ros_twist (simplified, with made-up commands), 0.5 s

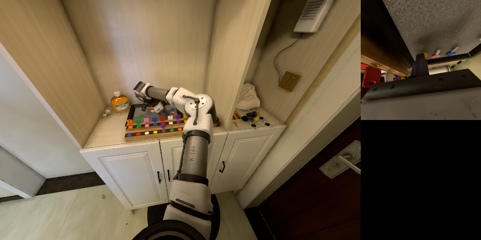R 859 -79 26, 4 -59 -81, 100 5 1, 0. Base. Head -12 38. Camera 254 -18 457, 77 -17 -61, -21 -98 0

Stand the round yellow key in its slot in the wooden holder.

twist: {linear: {x: 0.000, y: 0.000, z: 0.030}, angular: {x: 0.00, y: 0.00, z: 0.00}}
gripper: {position: 0.032}
cmd_vel: {linear: {x: 0.000, y: 0.000}, angular: {z: 0.000}}
head: {pan: 0.00, tilt: 0.00}
